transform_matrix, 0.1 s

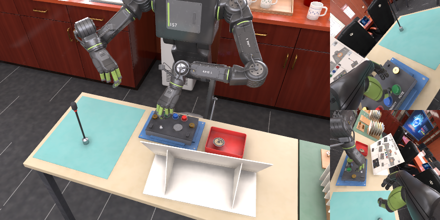R 498 -178 1084, 0 0 -100, 50 87 0, 31, tips 15 24 124, 24 70 125, 6 70 125, -10 40 66, -21 40 59. L 416 15 882, 0 0 -100, -94 34 0, 30, tips 15 -24 124, 24 -69 126, 7 -69 125, -10 -40 66, -21 -39 59. Base. Camera 1280 328 1789, -68 -25 -69, -32 95 -2
right matrix: -0.866 0.500 -0.002 0.498 0.500 0.866 0.003 -0.178 0.003 0.001 -1.000 1.084; gripper: 0.031; thumb: 0.015 0.024 0.124; index: 0.024 0.070 0.125; middle: 0.006 0.070 0.125; ring: -0.010 0.040 0.066; little: -0.021 0.040 0.059
left matrix: -0.339 -0.941 -0.003 0.416 -0.941 0.339 0.004 0.015 -0.003 0.005 -1.000 0.882; gripper: 0.030; thumb: 0.015 -0.024 0.124; index: 0.024 -0.069 0.126; middle: 0.007 -0.069 0.125; ring: -0.010 -0.040 0.066; little: -0.021 -0.039 0.059
base: 0.000 0.000 0.000

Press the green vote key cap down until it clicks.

right matrix: -0.866 0.500 -0.002 0.498 0.500 0.866 0.001 -0.178 0.002 0.000 -1.000 1.084; thumb: 0.016 0.024 0.124; index: 0.024 0.069 0.125; middle: 0.006 0.069 0.125; little: -0.022 0.040 0.059
left matrix: -0.339 -0.941 -0.002 0.416 -0.941 0.339 0.004 0.006 -0.003 0.004 -1.000 0.877; thumb: 0.015 -0.025 0.124; ring: -0.010 -0.040 0.067
